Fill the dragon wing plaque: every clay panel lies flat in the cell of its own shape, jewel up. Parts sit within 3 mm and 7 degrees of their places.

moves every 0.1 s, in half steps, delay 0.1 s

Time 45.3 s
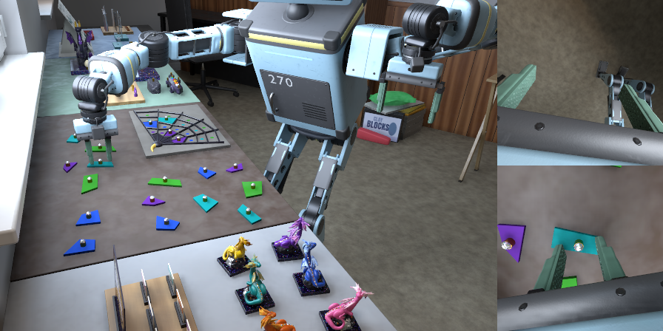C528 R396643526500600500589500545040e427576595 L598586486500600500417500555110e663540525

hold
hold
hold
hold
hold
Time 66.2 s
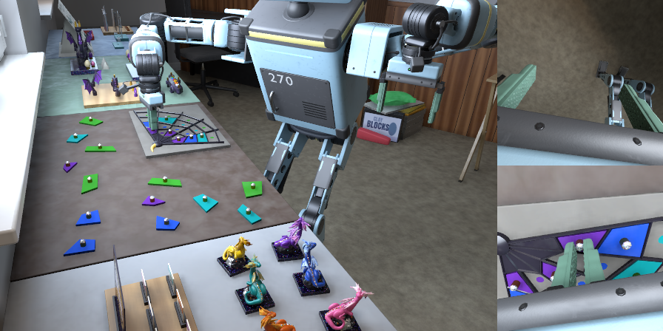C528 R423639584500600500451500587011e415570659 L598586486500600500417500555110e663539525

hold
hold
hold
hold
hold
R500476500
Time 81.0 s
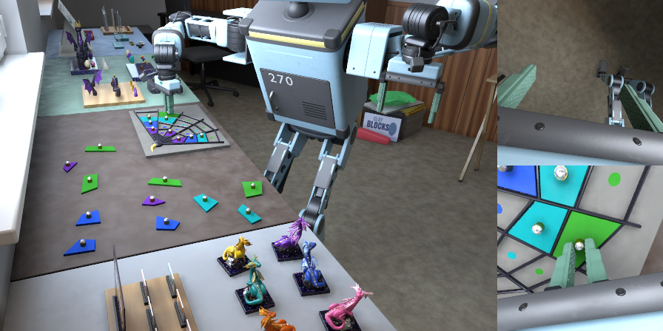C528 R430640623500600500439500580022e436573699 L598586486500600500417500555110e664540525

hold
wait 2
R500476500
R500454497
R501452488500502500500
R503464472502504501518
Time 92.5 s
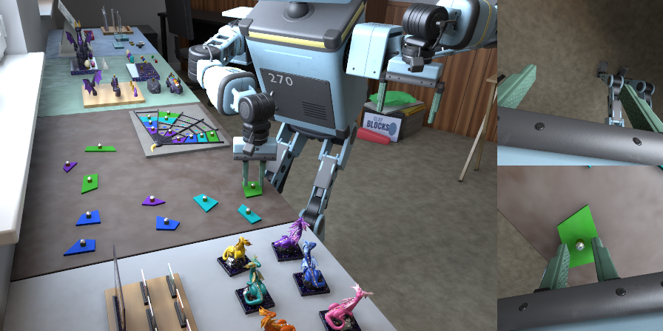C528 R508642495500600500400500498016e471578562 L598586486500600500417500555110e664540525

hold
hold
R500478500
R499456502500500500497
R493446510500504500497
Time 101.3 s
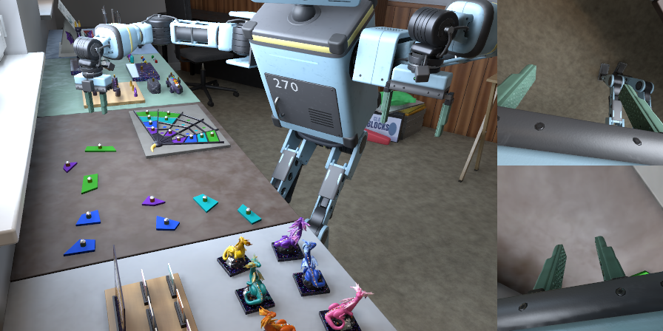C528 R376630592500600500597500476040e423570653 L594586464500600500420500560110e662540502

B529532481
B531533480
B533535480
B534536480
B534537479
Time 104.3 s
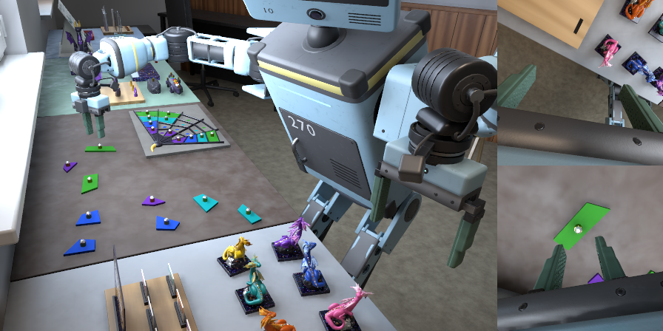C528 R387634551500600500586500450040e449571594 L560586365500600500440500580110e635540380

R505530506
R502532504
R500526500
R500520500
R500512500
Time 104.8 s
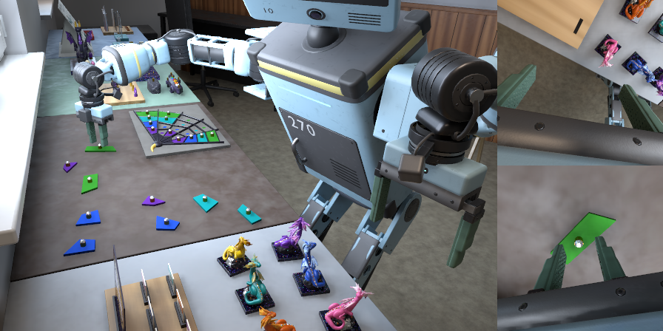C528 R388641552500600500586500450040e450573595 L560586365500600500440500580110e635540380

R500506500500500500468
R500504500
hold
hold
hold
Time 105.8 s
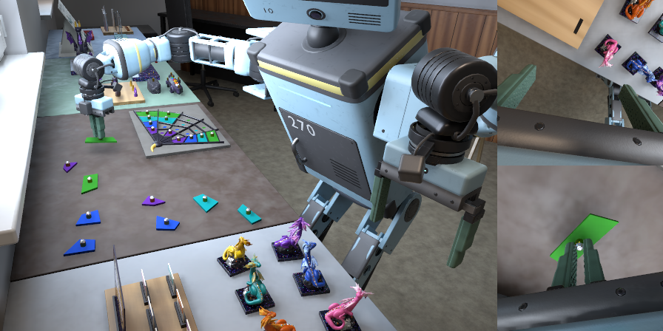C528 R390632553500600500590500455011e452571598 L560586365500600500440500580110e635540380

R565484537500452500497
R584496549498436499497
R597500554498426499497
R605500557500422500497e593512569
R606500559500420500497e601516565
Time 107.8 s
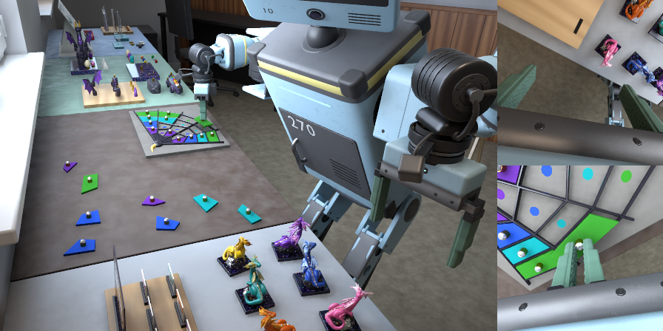C528 R466634596500600500502500600011e537576627 L560586365500600500440500580110e635540380

hold
R502510504
R504520508
R502522507
R500520503e499486502
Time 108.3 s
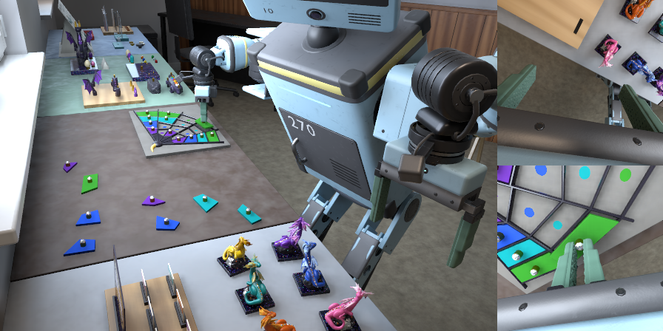C528 R467637597500600500502500600011e538576626 L560586365500600500440500580110e635540380

R500516500e498476503
R500510500500500500497e496480502
R500504500
R500502500
hold
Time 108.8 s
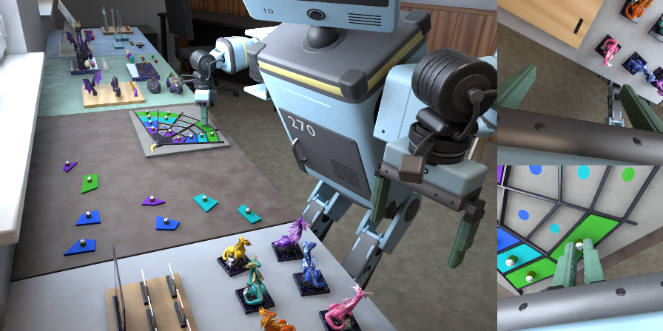C528 R467639597500600500502500600011e537572627 L560586365500600500440500580110e635540380

hold
hold
hold
R500502500500500500511
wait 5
R500476500
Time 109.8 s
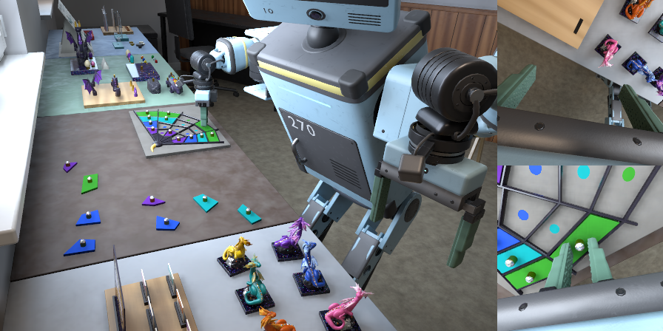C528 R467640597500600500502500600022e537572627 L560586365500600500440500580110e635540380

R498454499
R492454494
R479466484500498500518e471496505
R462482468500496500500e441504511
R442494453500494500500e410504512
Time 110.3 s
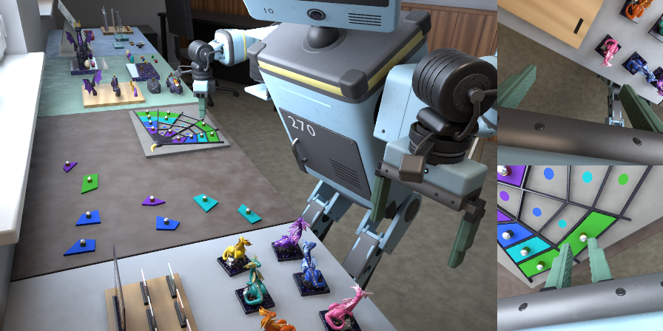C528 R464630595500600500501500600034e531570628 L560586365500600500440500580110e635540380

R423500439500492500500e383504508
R410500426500490500500e360504499
R407500421500490500500e355504485
R406500423500490500500e362504473
R406502423500490500500e368506459
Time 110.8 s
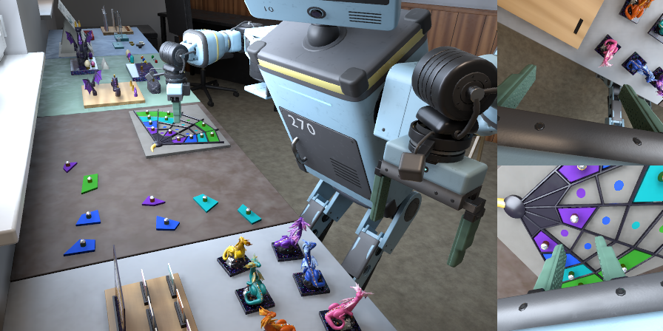C528 R441630576500600500493500600040e494571626 L560586365501600500440500580110e635540380

R404500421499490502500
R404500421499488502500
R404498421502488501500
R404500421502490501500
R404502421500490503500e407502421
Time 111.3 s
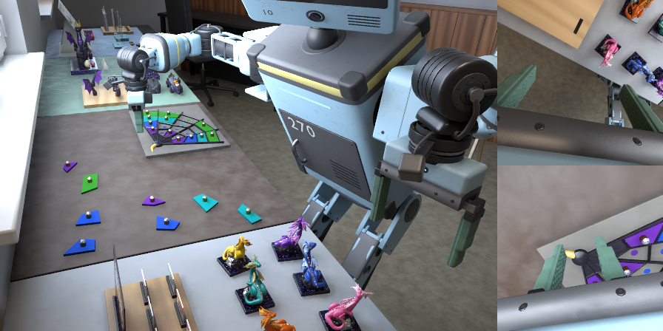C528 R414630554501600500482500598040e462572609 L560586365500600500440500580110e635540380

R404500424500490503500e418496417
R403500423500490503500
R404502424500488503500
R408504427500488500500
R416508436500492500500
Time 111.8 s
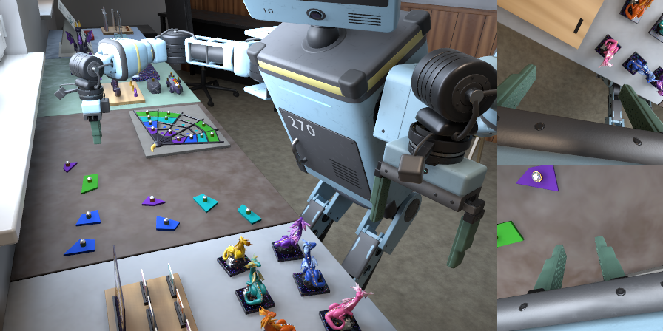C528 R388630532500600500473500596040e442573582 L560586365501600500440500580110e635540380

R432510448500494503500
R453510466500494503500
R472508481500496503500
R485506493
hold
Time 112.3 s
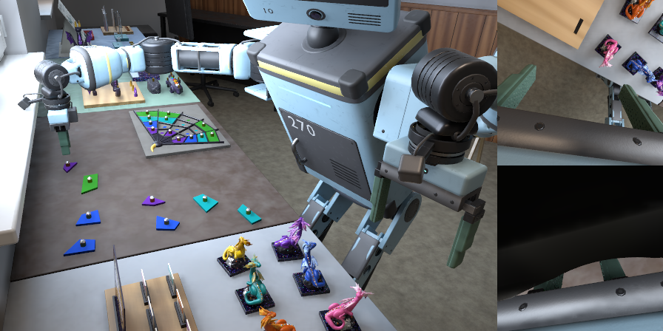C528 R374632521500600500468500595040e436574566 L560586365501600500440500580110e635540380

hold
hold
hold
R503520502
R505538504
R505542504
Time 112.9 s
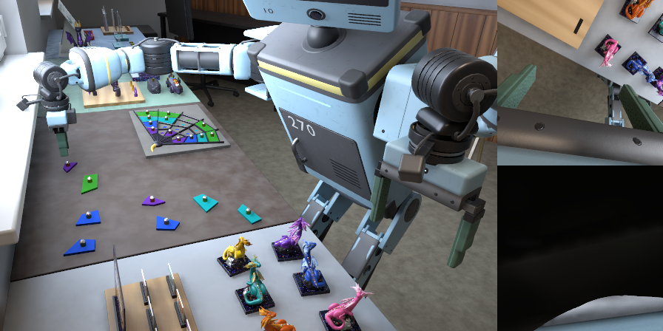C528 R374636521500600500468500595040e436576566 L560586365500600500440500580110e635540380

R502534501
R500522500
R500512500500500500468
hold
R500502500
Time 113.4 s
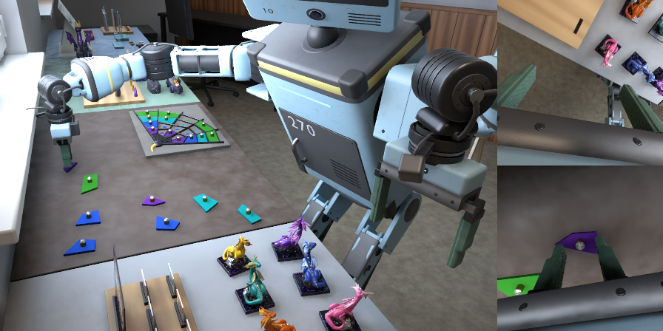C528 R375642522500600500468500595029e437578566 L560586365500600500440500580110e635540380

R500502500
hold
hold
R500502500500500500497
R500502500500500500497
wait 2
R500478500e500484503
R502456501
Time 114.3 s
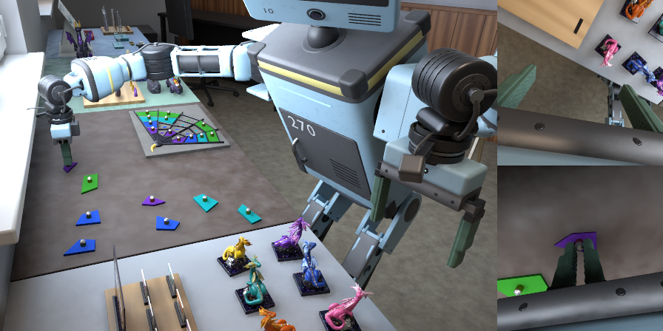C528 R375642522500600500468500595011e437578566 L560586365500600500440500580110e635540380

R508444509
R519450522
R536466538
R556484558
R572494577
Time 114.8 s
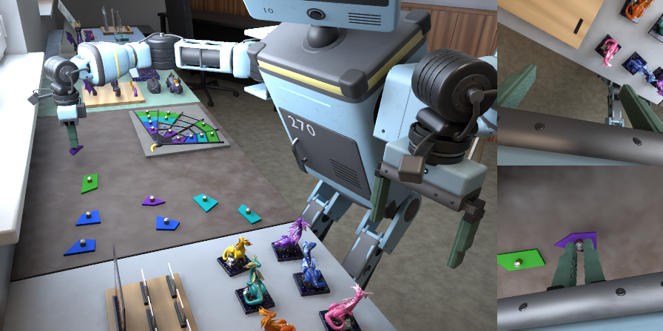C528 R382630530499600500468499595011e441573580 L560586365501600500440500580110e635540380

R583498589
R589502594500500497500
R593502596
R591500595
R590500596
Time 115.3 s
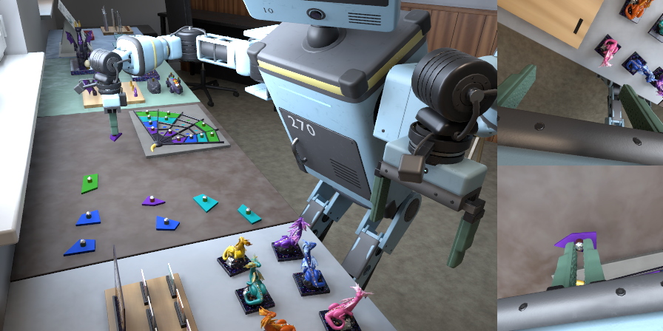C528 R406629555499600500468499595011e462572608 L560586365500600500440500580110e635540380

R590504596e607500577 Le500500500
R586504591498500499500
R576508581
R565510567
R542510544e555500520
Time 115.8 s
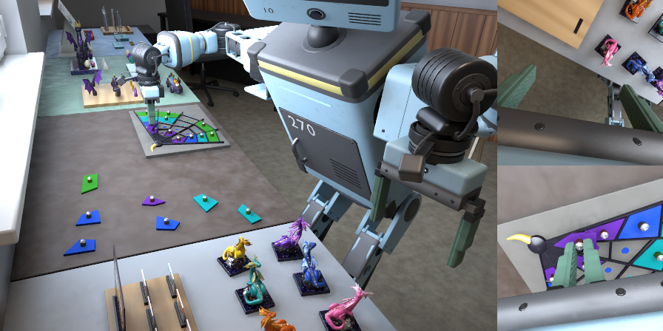C528 R428631579499600500468500595011e490570625 L560586365500600500440500580110e635540380

R525510527e533502510
R510510513e515502504
R504510505
hold
R500502500
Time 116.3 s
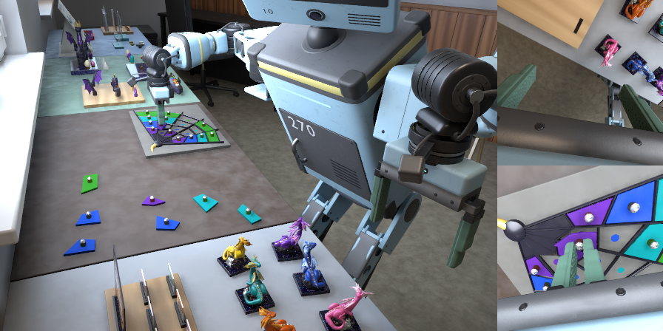C528 R432633583500600500468500595011e495571626 L560586365500600500440500580110e635540380

hold
hold
R500510503
R504520505500502500500
R502522504
R502520501
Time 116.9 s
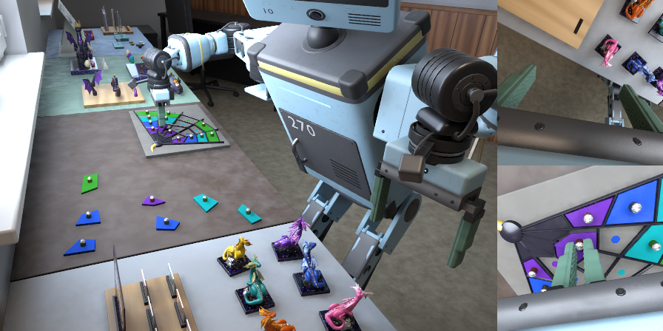C528 R432636583500600500469500595011e495571626 L560586365500600500440500580110e635540380

R500516500
R500510500
hold
R500502500
hold
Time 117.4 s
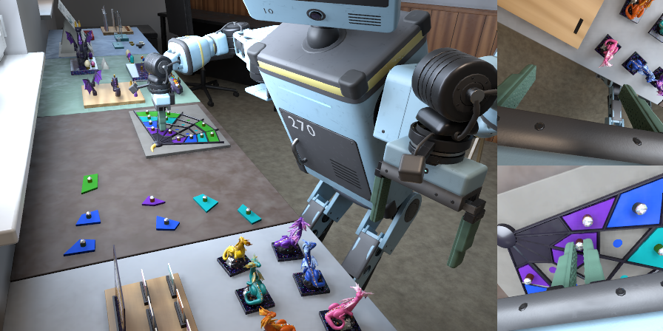C528 R432639583499600500469500595011e494571626 L560586365500600500440500580110e635540380

hold
R500502500500500500511
hold
hold
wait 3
R500476500
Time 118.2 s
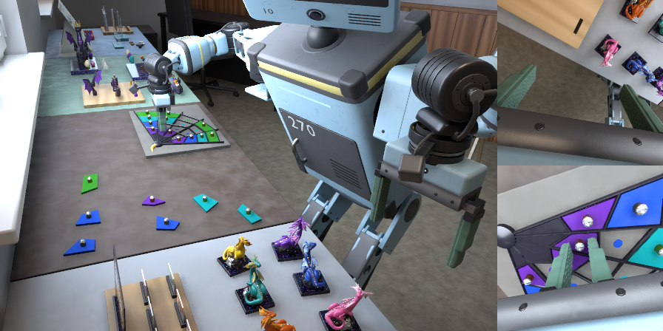C528 R432639583499600500469500595022e494571626 L560586365500600500440500580110e635540380

R498456499e506502502
R496454489500498500500e494506498
R488464476500498500518
R481482453501496498500
R472494431501494498500
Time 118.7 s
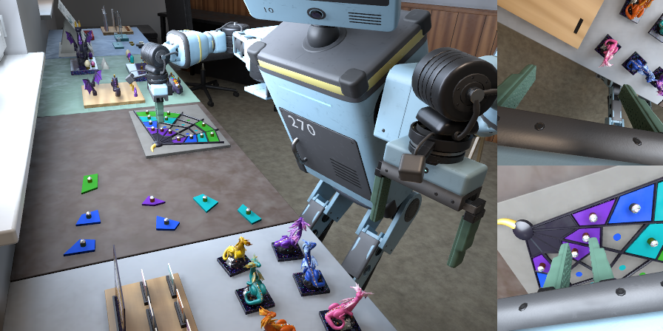C528 R430630578500600500467500594039e490571625 L560586365500600500440500580110e635540380

R462500411500492500500
R456500396500490500500
R454500389500490500500
R453500386500490500500
R453500386499490502500
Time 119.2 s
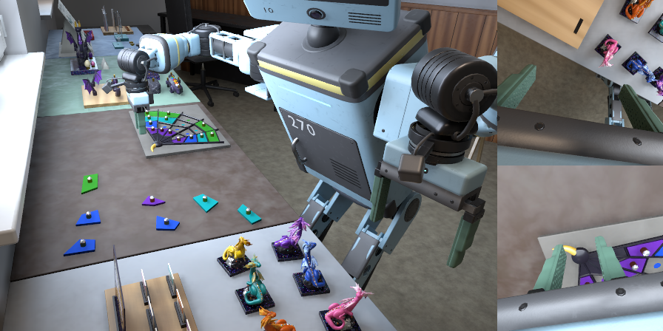C528 R418630549500600501459500591040e464571610 L560586365501600500440500580110e635540380

R453500386499490502500
R454500389500490500500e421504409
R454500389500490500500e431498407
R452502388499490502500e438500400
R454506392499490502500e446502396
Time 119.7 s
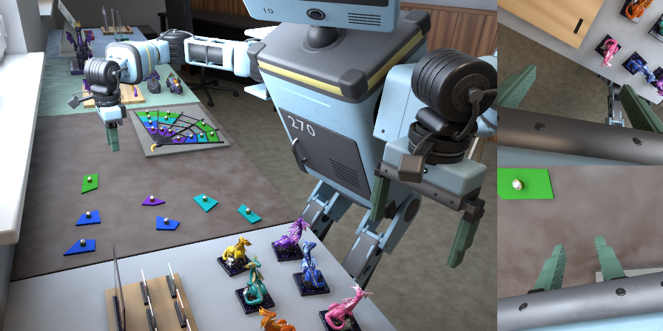C528 R405630518500600500450500587040e443572584 L560586365501600500440500580110e635540380

R462508405500492500500
R468508423499492502500
R477510447
R486510469499498502500
R493506487
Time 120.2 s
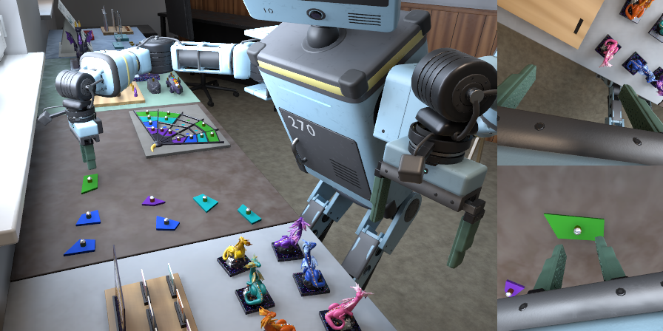C528 R397632499500600500445500584040e436574565 L560586365501600500440500580110e635540380

hold
hold
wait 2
R502520501
R502540504
R502542504
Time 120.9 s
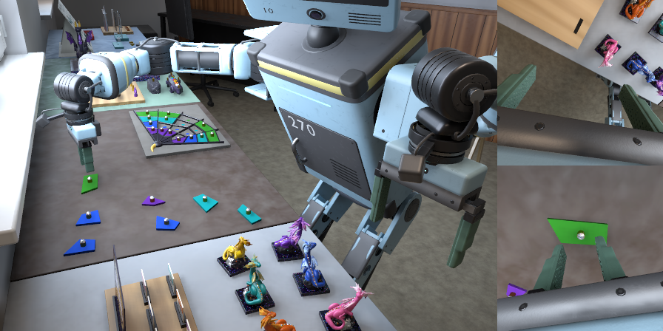C528 R397636499500600500445500584040e436576565 L560586365500600500440500580110e635540380

R502532501
R500522500
R500512500500500500468
R500506500
R500504500
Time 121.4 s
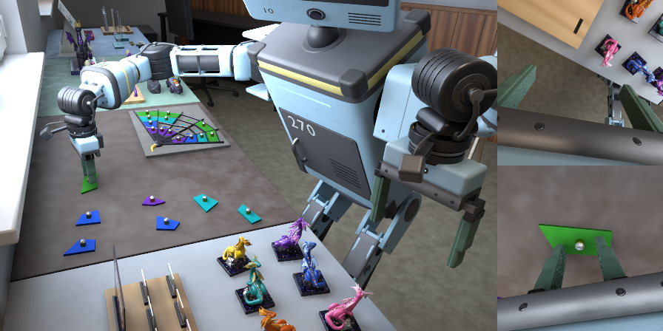C528 R397642499500600500445500584029e436578565 L560586365500600500440500580110e635540380

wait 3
R500500500500500500497
R500500500500500500497
R500500500500500500497
R500500500500500500497
R500496500500500500497
R500478500500500500497
R500456503500500500497
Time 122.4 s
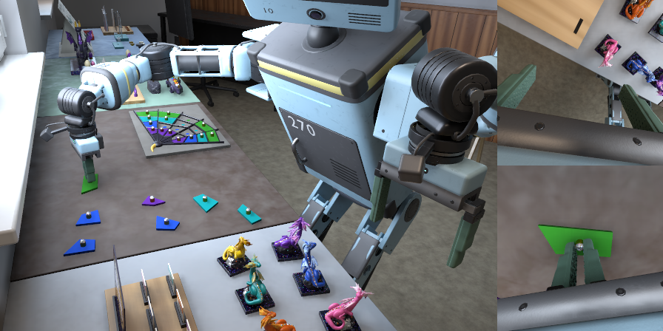C528 R397642499500600500445500584011e436578565 L560586365501600500440500580110e635540380

R504446511500506500497
R512448524500516500497
R524466548501530498497
R534484571501544498500e525486572
R544494594500558500497
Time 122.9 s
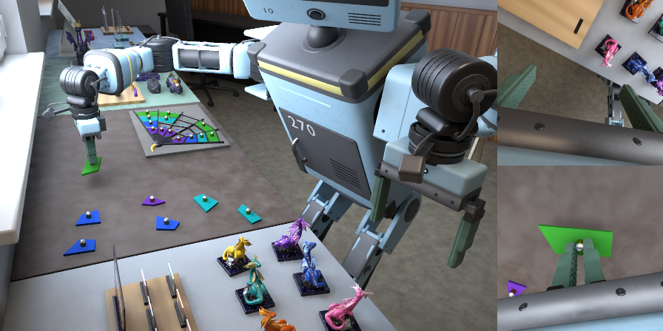C528 R401630507500600500460500592011e440573577 L560586365500600500440500580110e635540380

R551498607500568500497
R555500615501574498500
R554500617500574497500
R554500617500574497500
R554500617501574498497
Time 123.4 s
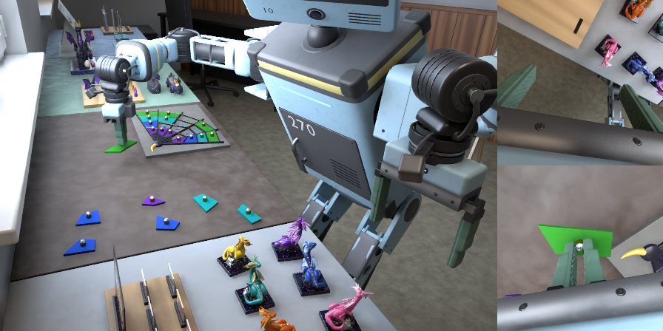C528 R415630538500600500525500597011e459572605 L560586365500600500440500580110e635540380

R555500615501574498500
R554500614500574500497e607498571
R552500616500572500497e612500561
R554500617501574498497e620502554
R554500617501574498500e620498541
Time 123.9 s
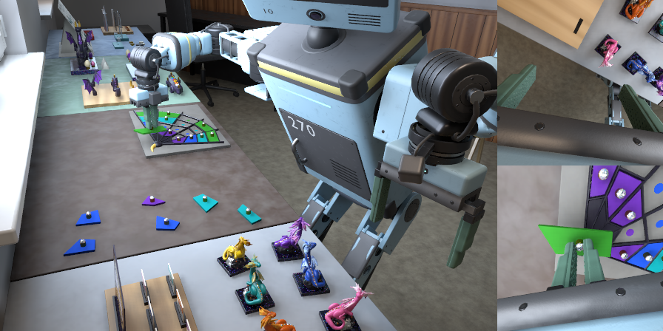C528 R430630570500600500582500557011e489571624 L560586365500600500440500580110e635540380

R552500616501574498500e615498530
R552500616500572500497e614498519
R549504613500570500497e606496510
R545508600501562498497e583498503
R536508581501550498500e566500500
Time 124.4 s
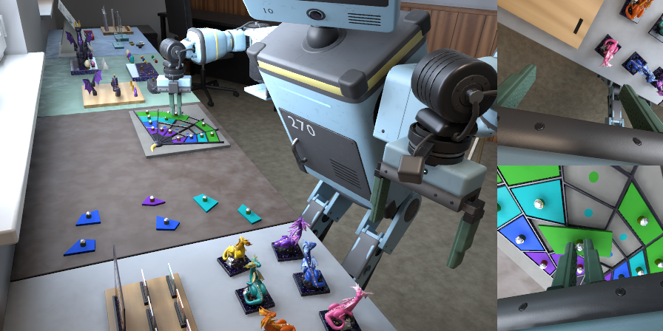C528 R445630602500600500600500491011e519571629 L560586365500600500440500580110e635540380

R525512557500536500497
R516512532500520500500
R507510513501508498497
R502510504
R497506500500500500497
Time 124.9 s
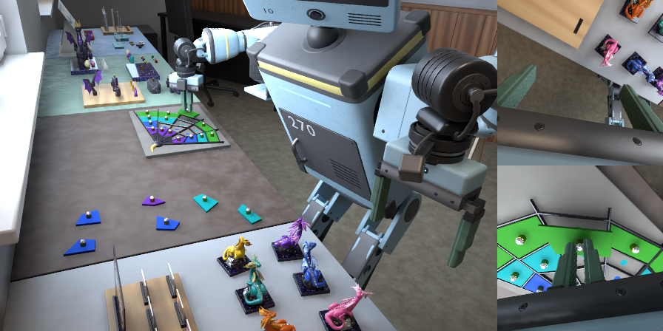C528 R450633613500600500595499468011e525571629 L560586365500600500440500580110e635540380

R498502499500500500497
hold
hold
R502510504500500500497
R502520507500502500497
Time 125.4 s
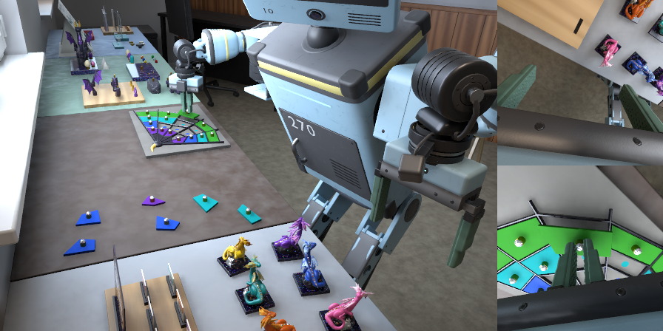C528 R450634613500600500595500468011e525571629 L560586365500600500440500580110e635540380

R501522506500502500497
R500520503e504512501
R500514500
R500510500500500500497
hold
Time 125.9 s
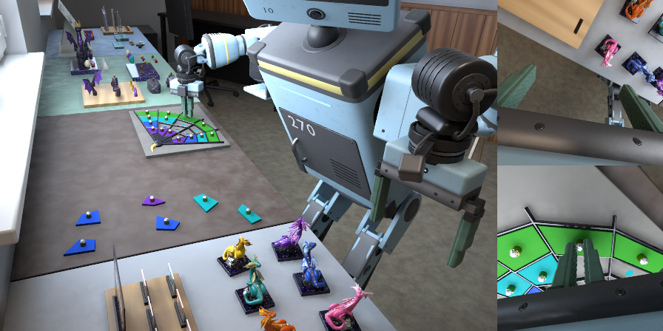C528 R450639614501600500594499467011e525573629 L560586365500600500440500580110e635540380

hold
hold
R500502500500500500511
hold
hold
hold
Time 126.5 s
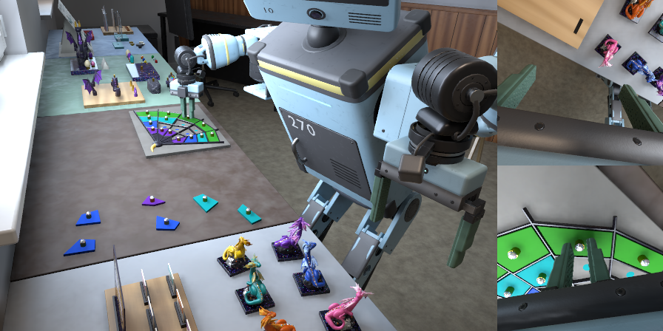C528 R451640614501600500594499467022e525573629 L560586365501600500440500580110e635540380

hold
hold
R500476500
R498454499500498500500
R500454487500492500500
R501464473500482500518e497496500
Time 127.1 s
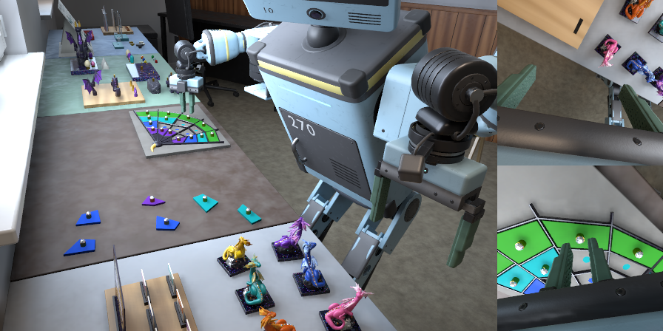C528 R450632612500600500595500470022e525570629 L560586365500600500440500580110e635540380

R497480448500466500500e486502502
R496494424499450502500e472500501
R495498398500434500500e453500502
R494498382500422500500e436502501
R495500375500416500500e417502497
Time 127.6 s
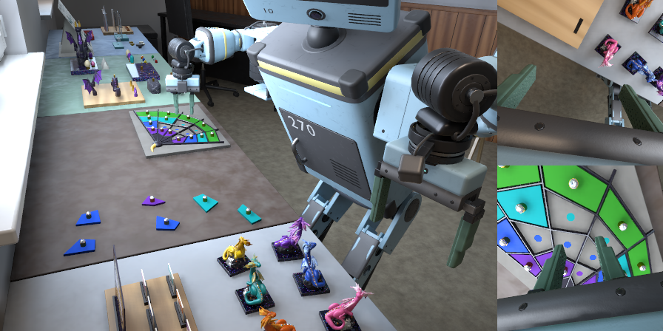C528 R449629589500600500598500522040e515570629 L560586365501600500440500580110e635540380

R496502374498416499500e402502490
R496500374498418499500e389504481
R496500374497418500500e383502471
R496500374497416500500e376506458
R495500375500418500500
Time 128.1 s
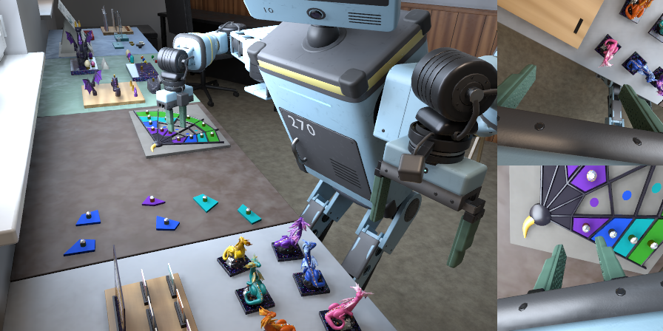C528 R448630554500600500552500586040e483571622 L560586365500600500440500580110e635539380

R493500374500418500500
R493500374497416500500
R495500375497416500500
R495500375500418500500
R493500374500418500500
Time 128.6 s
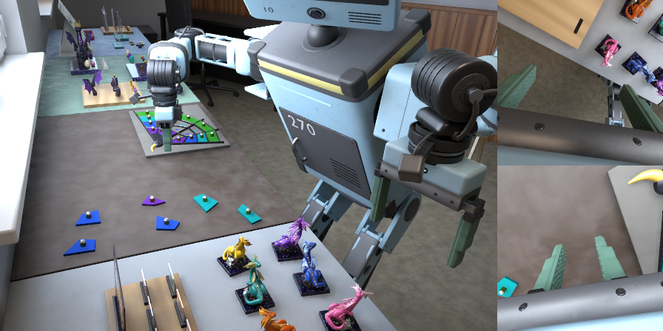C528 R446630519500600501474499597040e450572595 L560586365501600500440500580110e635539380

R493500374497416500500
R495502375497416500500e442498372
R495502378499420502500
R494506392499430502500
R495510411497442500500
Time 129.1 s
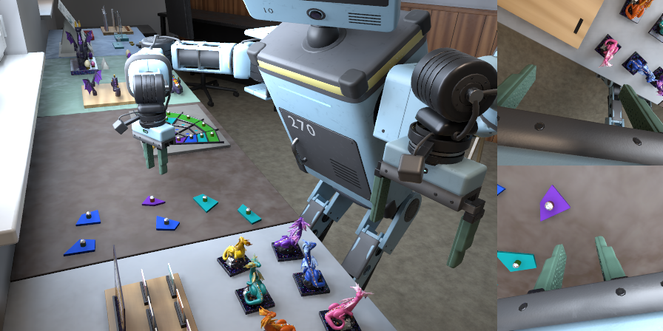C528 R444631486500600501415500552040e435573562 L560586365501600500440500580110e635540380

R496512439497460500500
R498510466500476500500
R498506486500488500500
hold
R500500500
